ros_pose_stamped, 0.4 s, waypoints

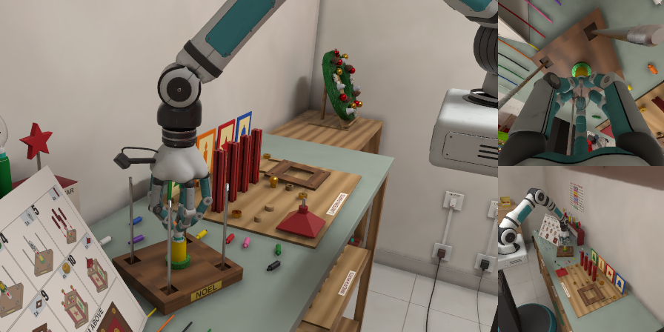R 572 302 122, 0 0 -100, -30 -96 0, 26, tips 0 -20 147, 20 -8 146, 12 17 146, -12 17 146, -18 -10 146. Base. Camera 145 988 526, 37 -87 -34, -91 -41 6
pose: {position: {x: 0.5719, y: 0.3022, z: 0.1221}, orientation: {x: 0.989, y: -0.150, z: -0.001, w: 0.001}}
gripper: {position: 0.0257}
thumb: {thumb_x: 0.0000, thumb_y: -0.0202, thumb_z: 0.1466}
index: {index_x: 0.0198, index_y: -0.0077, index_z: 0.1458}
middle: {middle_x: 0.0124, middle_y: 0.0174, middle_z: 0.1455}
ring: {ring_x: -0.0123, ring_y: 0.0170, ring_z: 0.1459}
little: {little_x: -0.0180, little_y: -0.0097, little_z: 0.1455}
base: {forward: 0.0000, left: 0.0000, turn_left: 0.000}

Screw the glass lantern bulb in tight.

pose: {position: {x: 0.5717, y: 0.3013, z: 0.1243}, orientation: {x: 0.988, y: -0.154, z: -0.001, w: 0.001}}
gripper: {position: 0.0287}
thumb: {thumb_x: 0.0000, thumb_y: -0.0226, thumb_z: 0.1463}
index: {index_x: 0.0208, index_y: -0.0077, index_z: 0.1458}
middle: {middle_x: 0.0124, middle_y: 0.0184, middle_z: 0.1455}
ring: {ring_x: -0.0135, ring_y: 0.0180, ring_z: 0.1454}
little: {little_x: -0.0190, little_y: -0.0113, little_z: 0.1452}
base: {forward: -0.0001, left: 0.0000, turn_left: 0.000}
